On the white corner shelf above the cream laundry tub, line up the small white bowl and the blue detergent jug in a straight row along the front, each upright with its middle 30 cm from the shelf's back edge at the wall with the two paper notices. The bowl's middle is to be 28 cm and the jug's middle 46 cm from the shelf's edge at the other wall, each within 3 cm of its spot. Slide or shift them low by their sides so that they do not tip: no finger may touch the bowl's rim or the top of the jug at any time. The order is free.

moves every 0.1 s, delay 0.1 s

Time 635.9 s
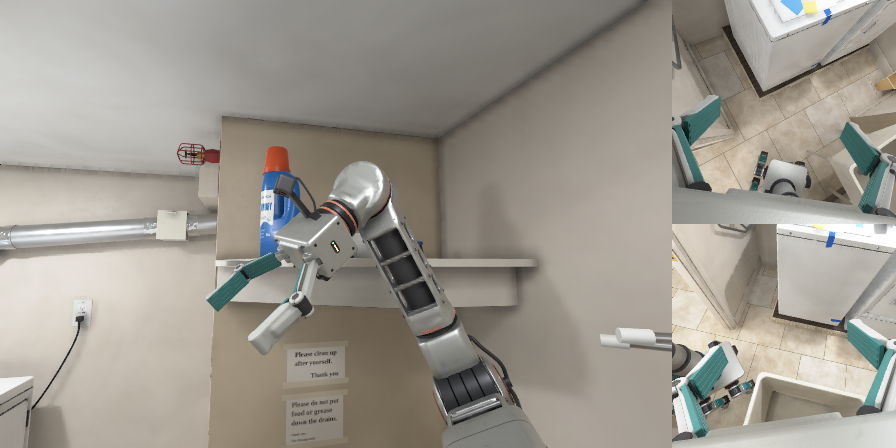C493 R467520355434567467443483580144e550551381 L377502217453584528542493591144e407500133

hold
R502496496496498500500
R506489489491496499500
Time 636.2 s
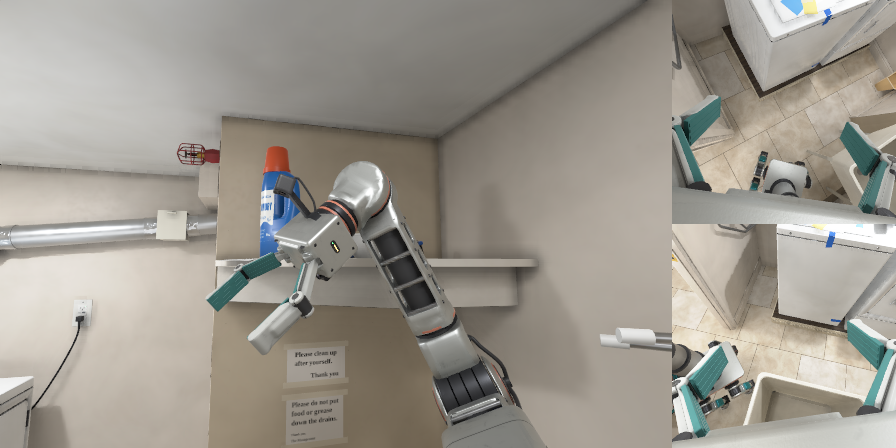C493 R467520354434567466442483580144e549551381 L377502217453584528542493591144e407500133

R512478480483492498500
R519467472475488496500
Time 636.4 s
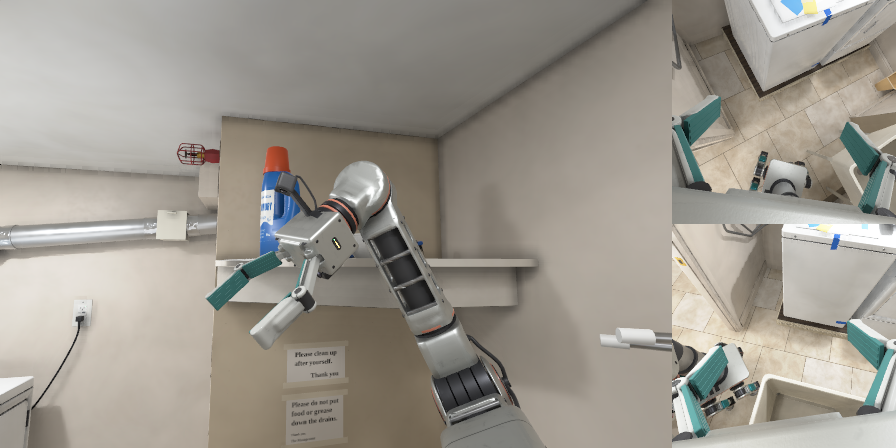C493 R469517352436565460440489579144e548550381 L377502217453584528542493591144e407500133

R525459467469484495500
R530453467466480493500
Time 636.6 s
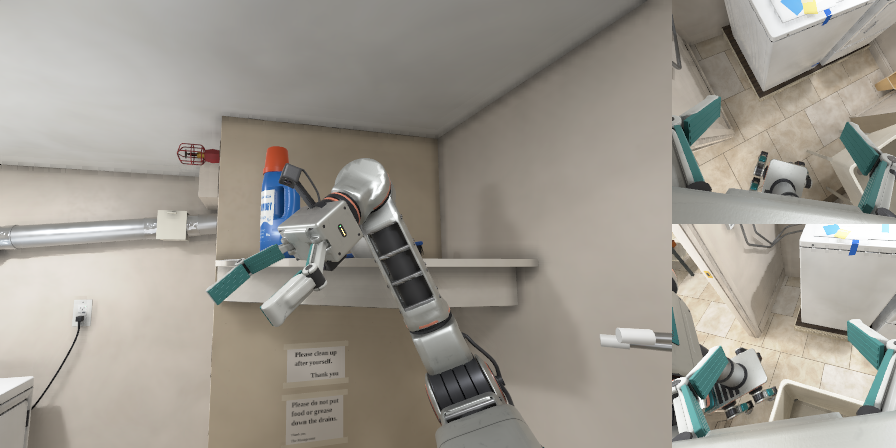C493 R472511347441559445434503575144e545550381 L377502217453584528542493591144e407500133

R535451470466478492500
R539449475466475492500
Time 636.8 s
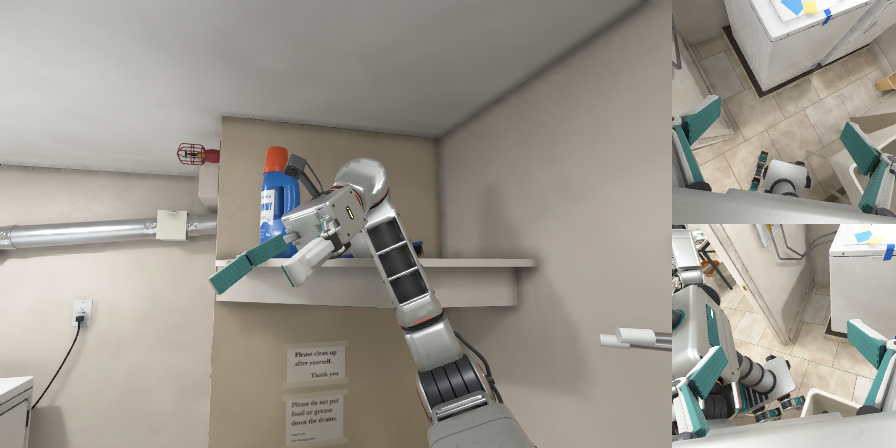C493 R477504342450549429426519565144e541549382 L377502217453584528542493591144e407500133

R542449482467474491500
R544449489468472491500
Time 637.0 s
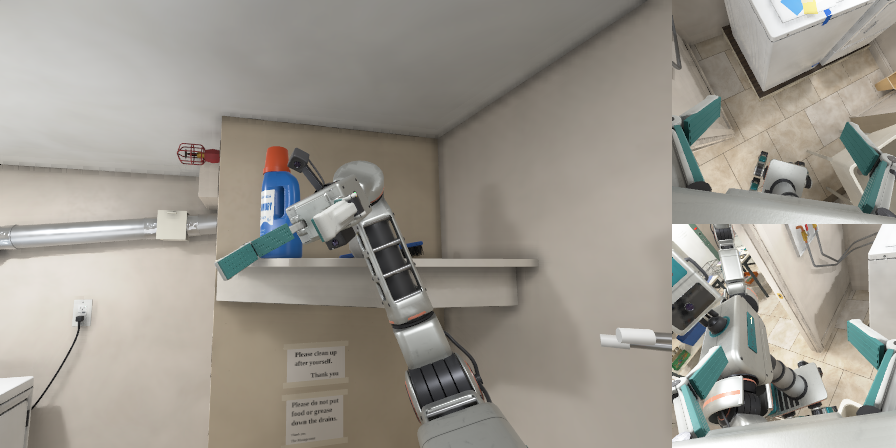C493 R483496338462537415420533550144e537550382 L377502217453584528542493591144e407500133

R546450497470470491500
R547452504472468491500
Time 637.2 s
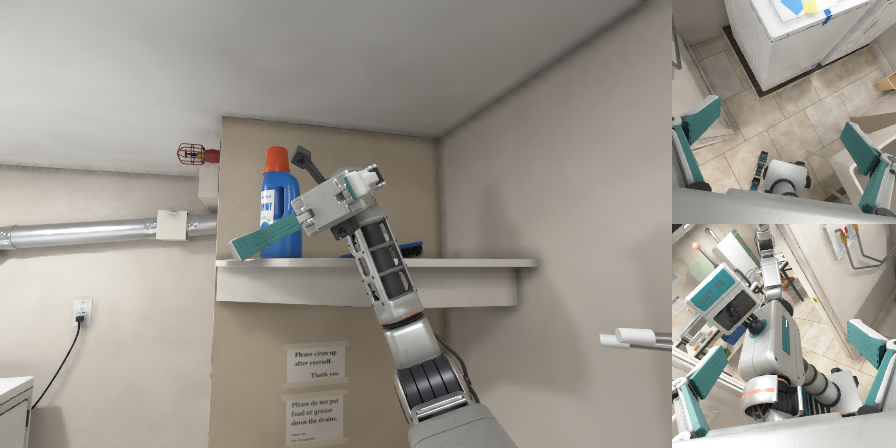C493 R490488336477524406416543531144e533550382 L377502217453584528542493591144e407500133

R548453511474466491500
R548455517475465491500
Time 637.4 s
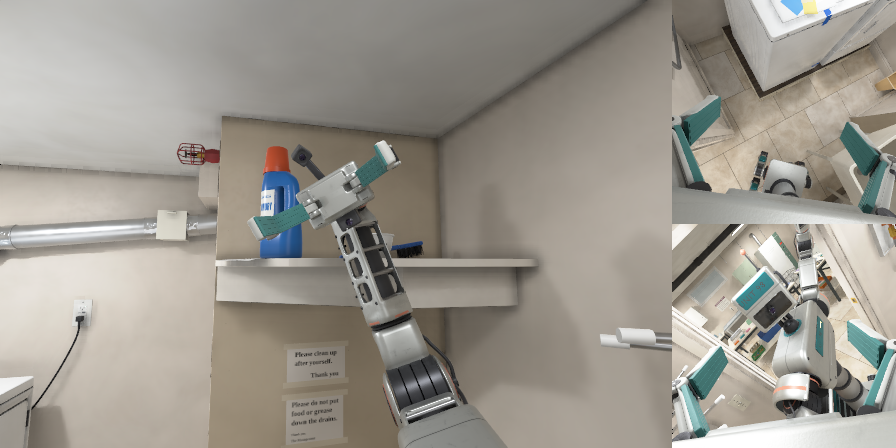C493 R498480337495510401414550510144e528551382 L377502217453584528542493591144e407500133

R547457524476463491500
R546459530477463492500e477504499
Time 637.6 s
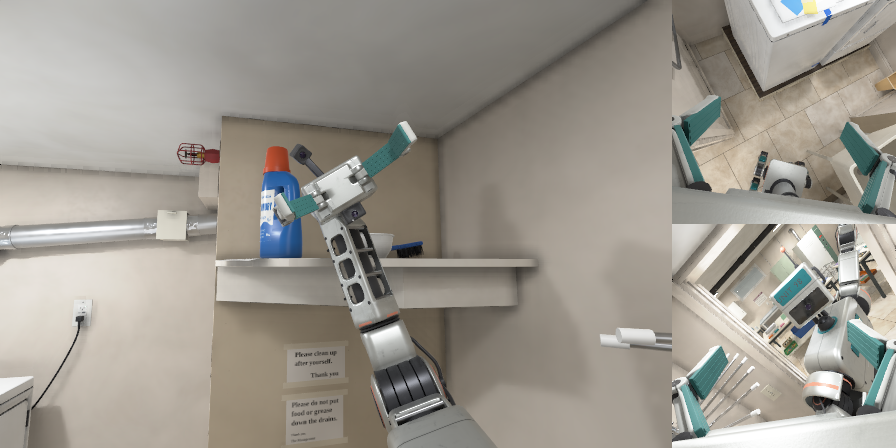C493 R506473340514497401417554487144e524551382 L377502217453584528542493591144e407500133

R544461537479462492500
R543463542480462493500
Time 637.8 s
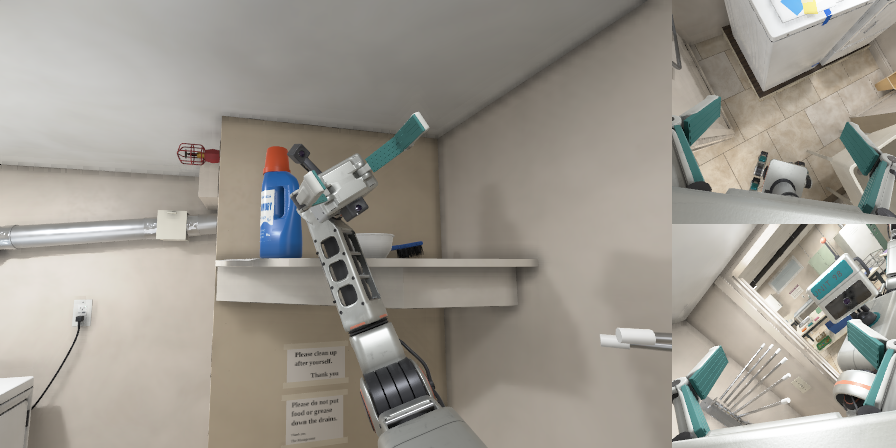C493 R513467345533485407424554465144e521552382 L377502217453584528542493591144e407500133

R540466548480461492500
R538469553480461492500
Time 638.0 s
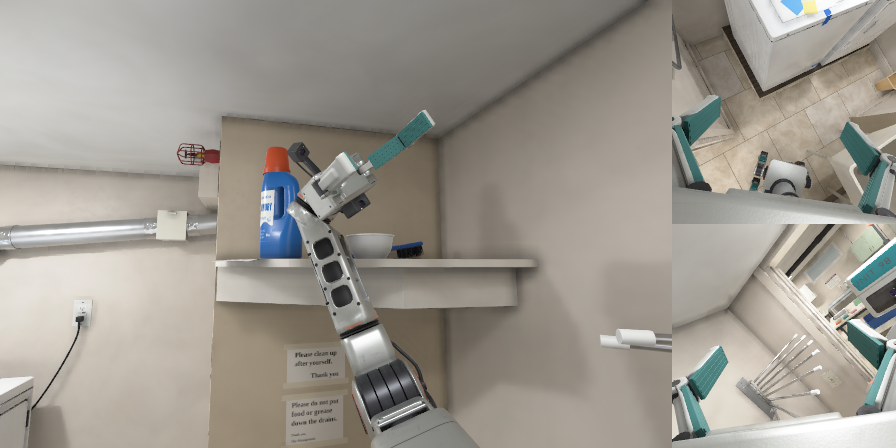C493 R518463350546477414432553450144e519552382 L377502217453584528542493591144e407500133

R535473560481461492500
R532477565481461492500e501512502
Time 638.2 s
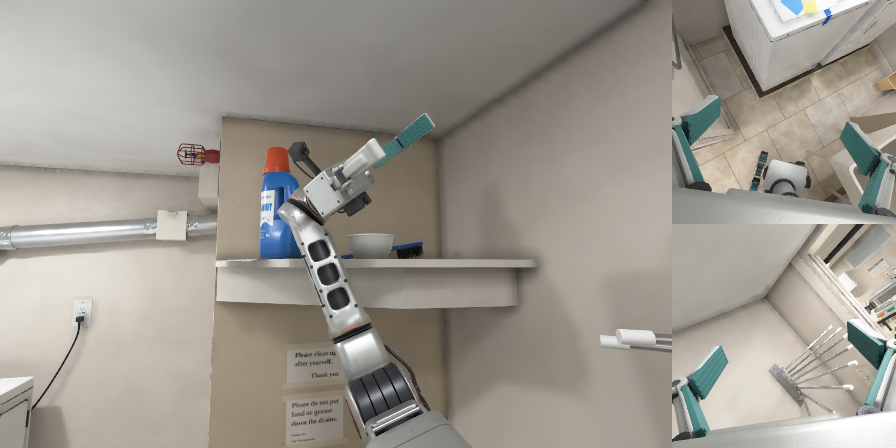C493 R526457361564465432450548428144e516554381 L377502217453584528542493591144e407500133

R529482571481460492500
R526486575481460491500
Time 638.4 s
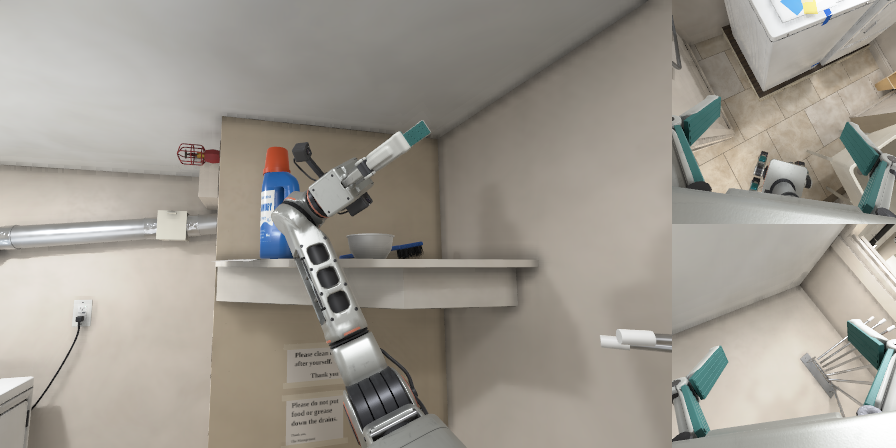C493 R531454371575456451469542415144e517556382 L377503217453584528542493591144e407500133

R523492578481461491500
R520496579482461492500
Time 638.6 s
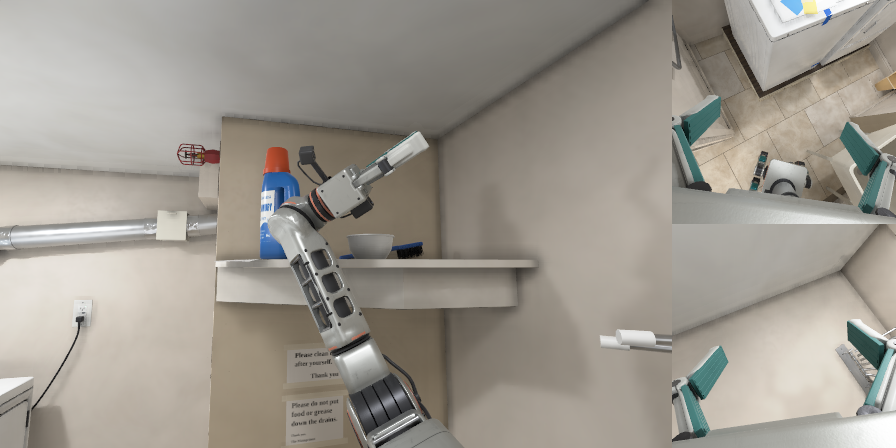C493 R535452383581449472489534406144e519559382 L377503217453584528542493591144e407500133

R516500578482461493500e523518504
R513502575482460495500e525516503
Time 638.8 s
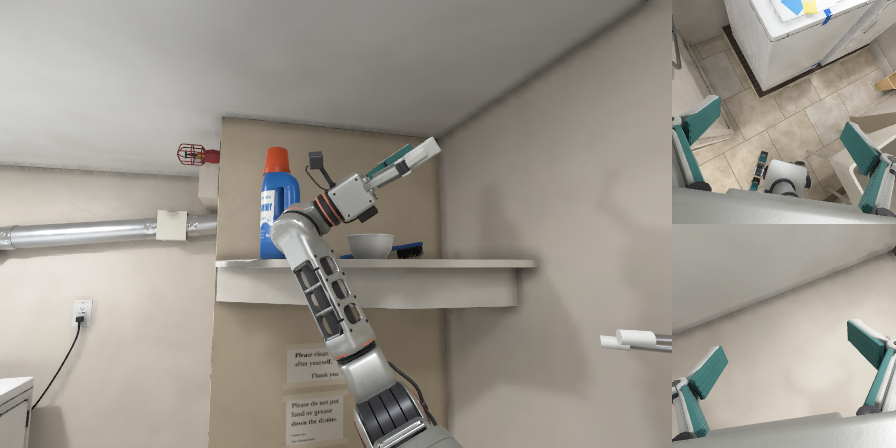C493 R538452396583444495510525404144e522562383 L377502217453584528542493591144e407500133

R508505572481460496500e524512503
R504508568480460498500e521509502
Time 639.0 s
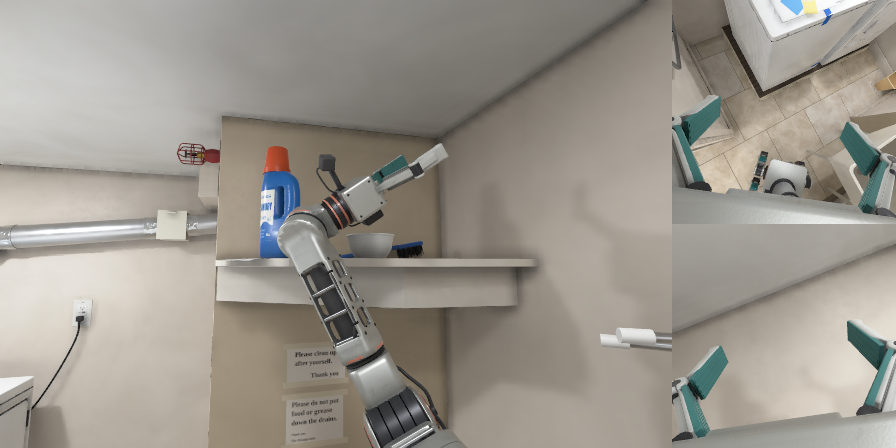C493 R540452405581443512526517405144e524563383 L377502217453584528542493591144e407500133

R500510563479461500500
R495513559479462502500
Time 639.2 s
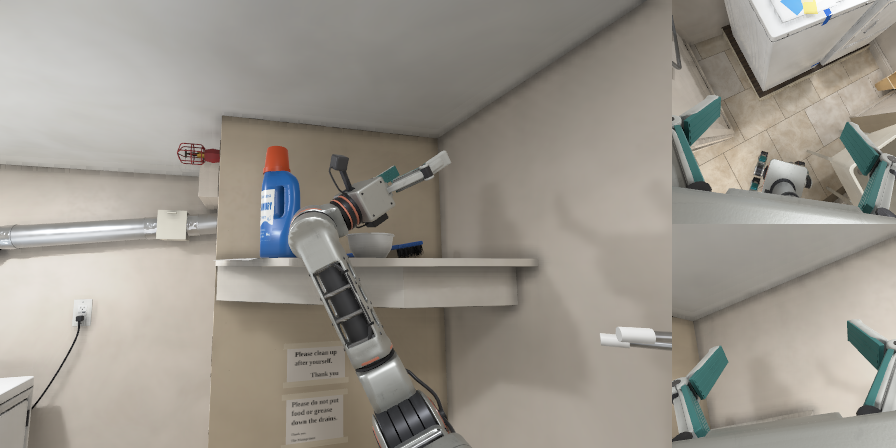C493 R541454418574447540550505414144e528565384 L377502217453584528542493591144e407500133

R491516553478463505500
R487518548476465507500
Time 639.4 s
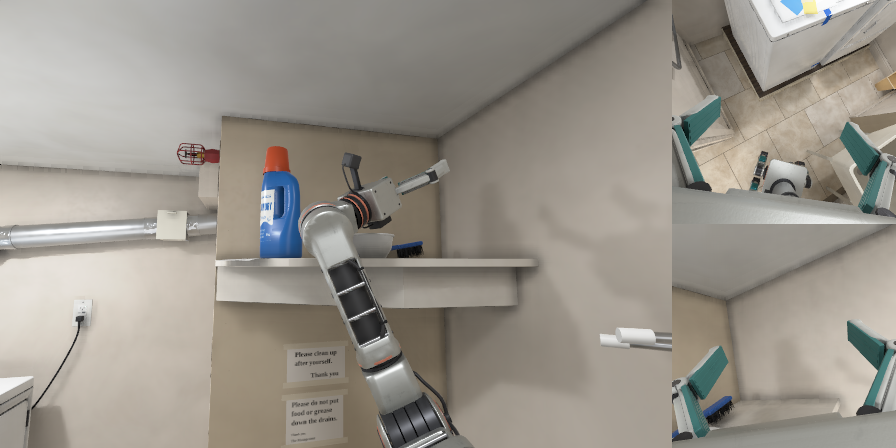C493 R541456427566454560566497425144e528565384 L377502217453584528542493591144e407500133

R482521541475467510500e477481497
R477522534473468512500e471472495
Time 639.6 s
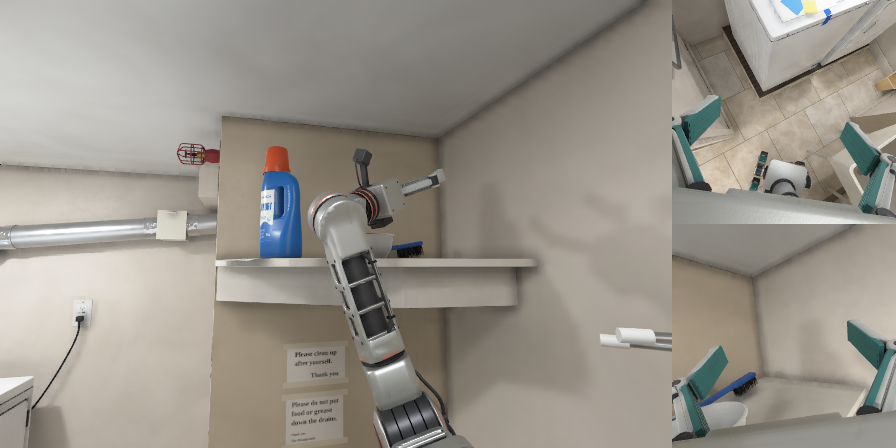C493 R539460435556466576579491439144e525563383 L377502217453584528542493591144e407500133

R473524527472470514500e470466493
R469525521470472515500
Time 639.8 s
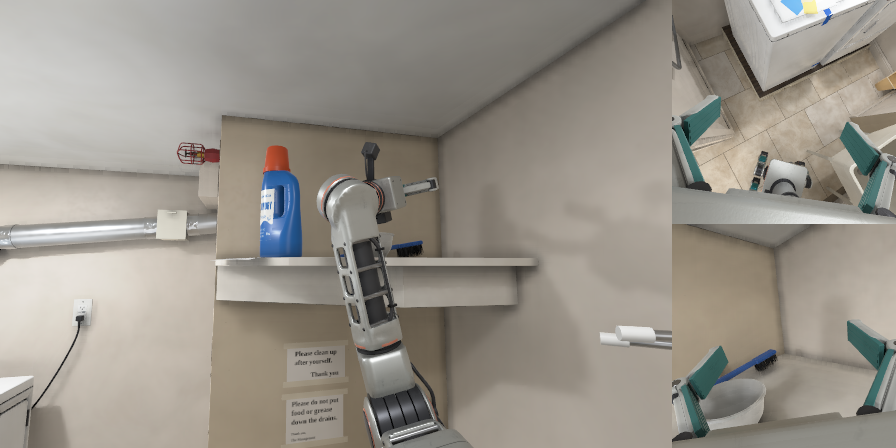C493 R535463440544482588588490454144e521558382 L377502217453584528542493591144e407500133

R467527515470475515500
R465527510470478515500
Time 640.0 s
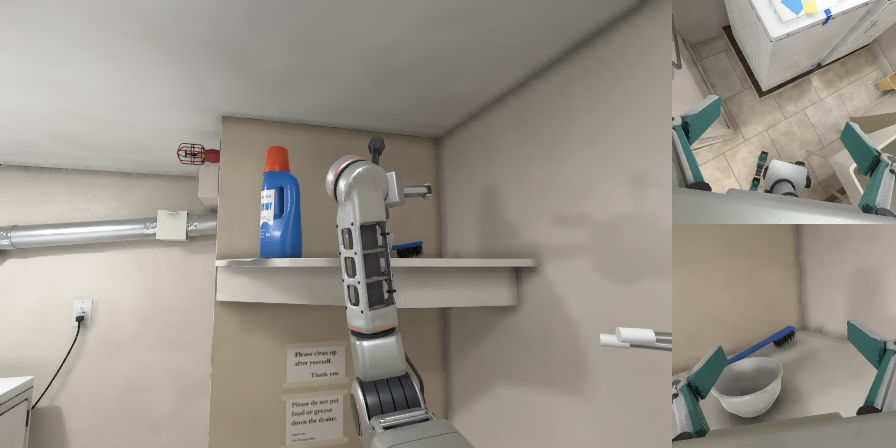C493 R530468443532501595594491468144e516552381 L377502217453584528542493591144e407500133

R468523505474482514500
R473518501479486511500
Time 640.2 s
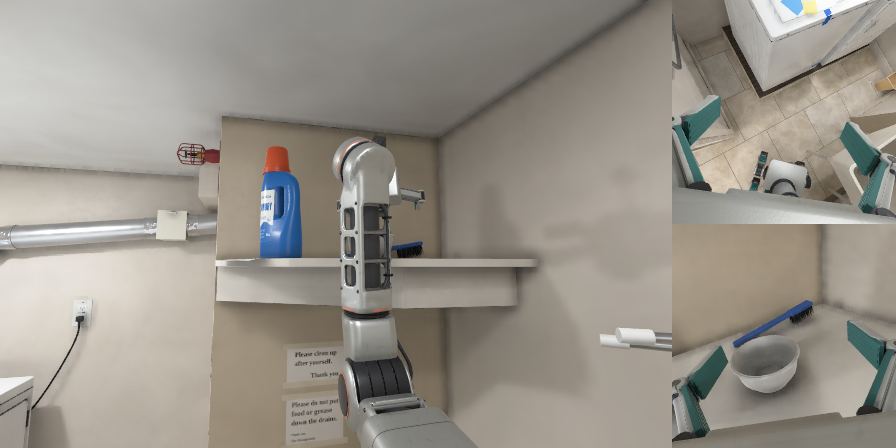C493 R525472444521517596598495480144e512545379 L377502217453584528542493591144e407500133

R481512500486490508500
hold
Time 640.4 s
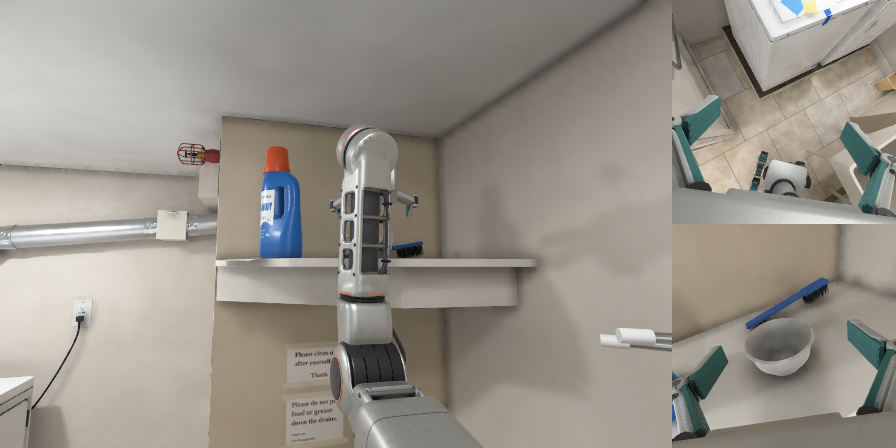C493 R521474444514527595599498486144e510541377 L377502217453584528542493591144e407500133

R495503500
R498501500498499501500
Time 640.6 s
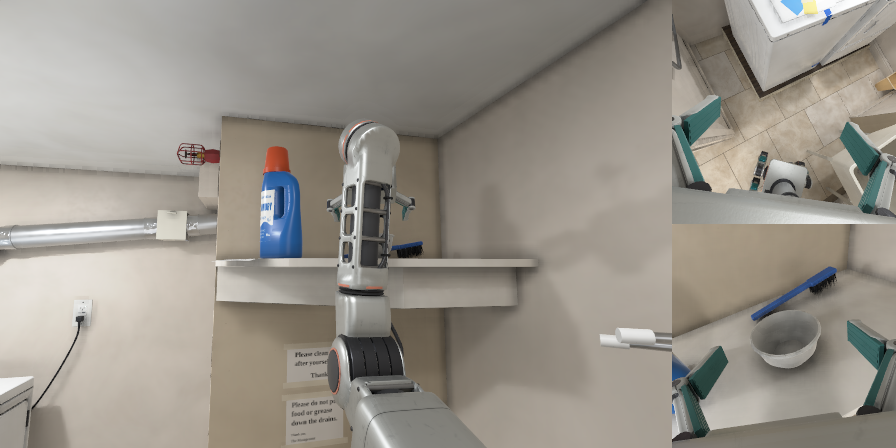C493 R520475444511530595599500488144e510540377 L377502217453584528542493591144e407500133

hold
hold
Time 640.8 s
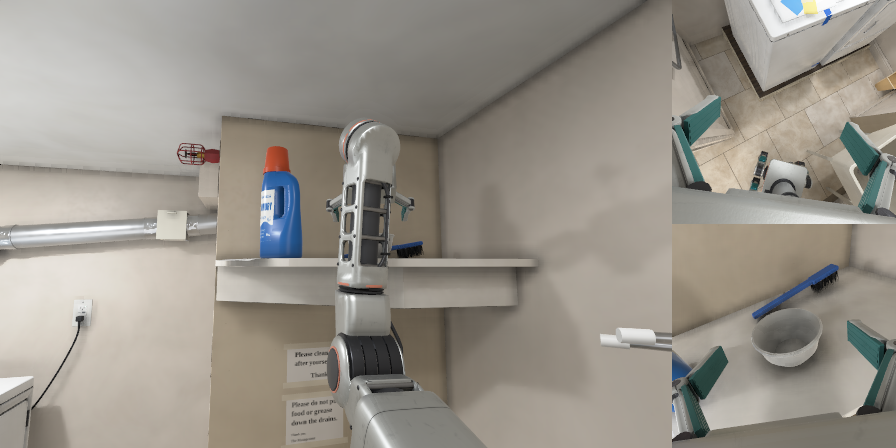C493 R520475444511531595599500489144e510539376 L377502217453584528542493591144e407500133

R501501501
R501507505
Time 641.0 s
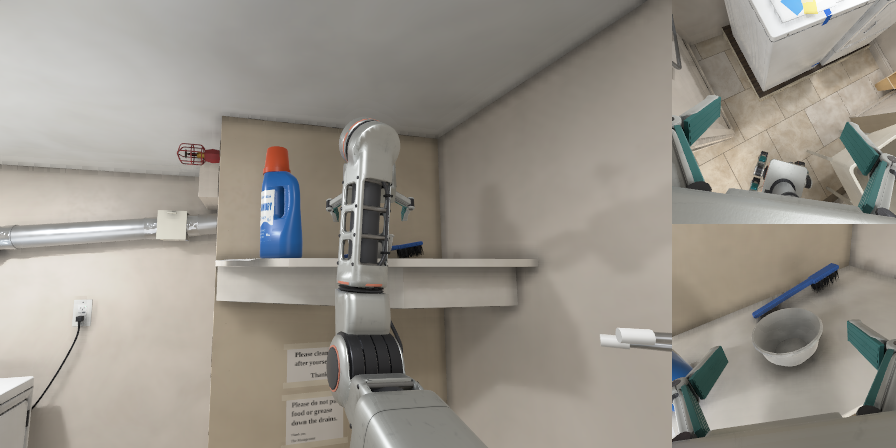C493 R520475444511531594599500489144e510539376 L377502217453584528542493591144e407500133

R501514510e506514506
R501523517e509523509
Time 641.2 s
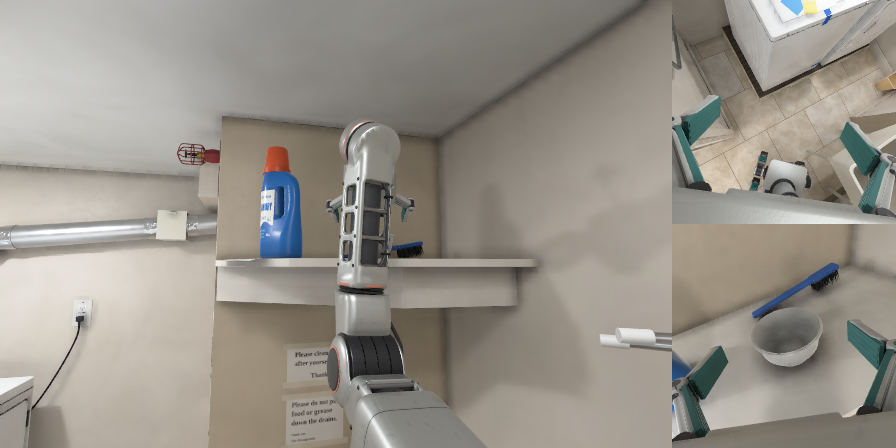C493 R520477446511531595599500489144e510541377 L377502217453584528542493591144e407500133

R502530523
R502535527
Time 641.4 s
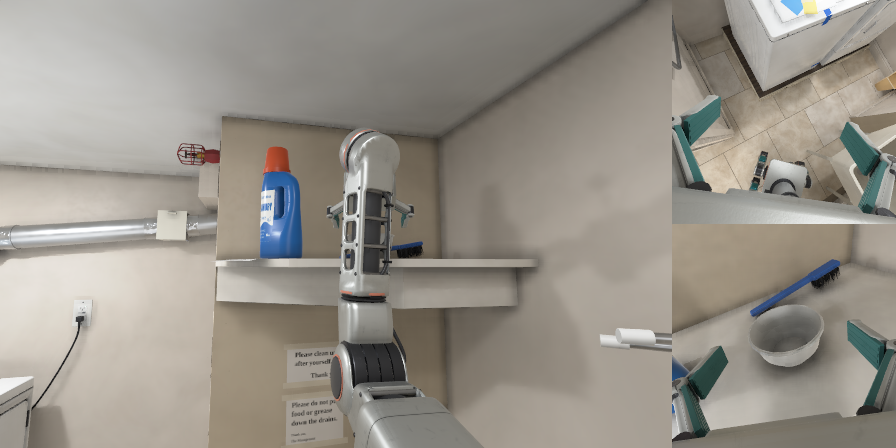C493 R520480448511531595599500489144e511542378 L377502217453584528542493591144e407500133

R503536528
R502531527
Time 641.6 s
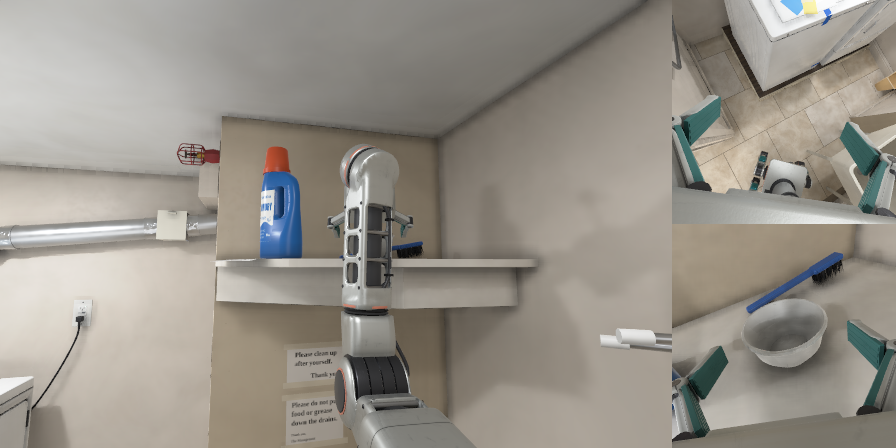C493 R521487453511531595599500489144e513550380 L377502217453584528542493591144e407500133

R503524524
R503516522
